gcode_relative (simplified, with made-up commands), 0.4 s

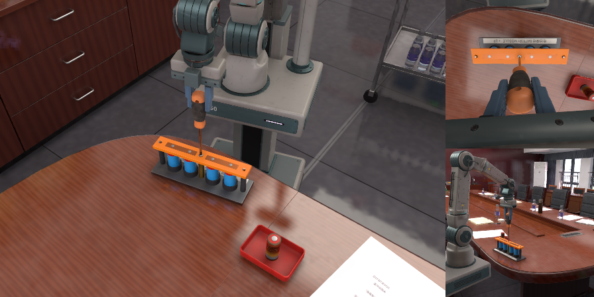R 431 4 1026, 0 -1 -100, -1 100 -1, 32. Camera 1170 320 1682, -67 -23 -71, -33 94 0

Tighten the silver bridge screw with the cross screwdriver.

G91 G1 X0.5 Y0.5 Z-0.1 A0.2 B-0.3 C-35.1 S22.4
